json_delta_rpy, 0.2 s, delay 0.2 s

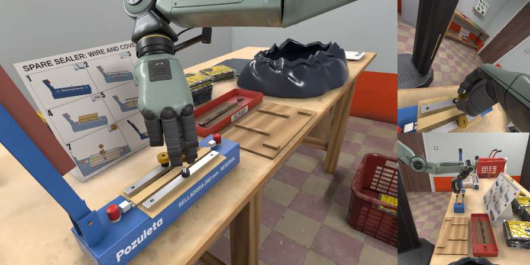R 94 552 122, 0 0 -100, -91 -42 0, 14, tips 20 39 149, 31 72 150, 7 72 150, -13 51 67. Base. Camera -239 406 352, 83 28 -48, 27 -96 -9

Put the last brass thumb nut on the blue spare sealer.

{"arm": {"position": {"x": 0.1, "y": -0.7, "z": -0.7}, "grip": 0.00}}
